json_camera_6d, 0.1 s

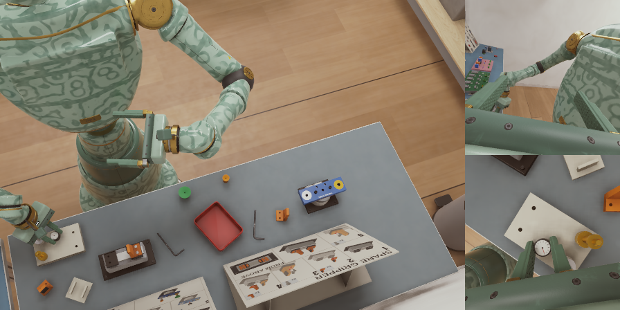R -534 242 1353, 29 52 80, -43 82 -38, 25. L -279 -41 1079, -100 -3 3, 3 -95 31, 110. Base. Camera 2288, 5 -39 -92
{"right": {"position": [-0.534, 0.242, 1.353], "rotation": [0.857, 0.233, -0.460, -0.426, 0.822, -0.377], "gripper": 0.025}, "left": {"position": [-0.279, -0.041, 1.079], "rotation": [-0.018, -0.314, -0.949, 0.032, -0.949, 0.313], "gripper": 0.110}, "base": [0.000, 0.000, 0.000]}

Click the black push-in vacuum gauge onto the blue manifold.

{"right": {"position": [-0.533, 0.240, 1.349], "rotation": [0.856, 0.233, -0.461, -0.426, 0.822, -0.377], "gripper": 0.001}, "left": {"position": [-0.279, -0.040, 1.079], "rotation": [-0.018, -0.314, -0.949, 0.032, -0.949, 0.314], "gripper": 0.110}, "base": [0.000, 0.000, 0.000]}
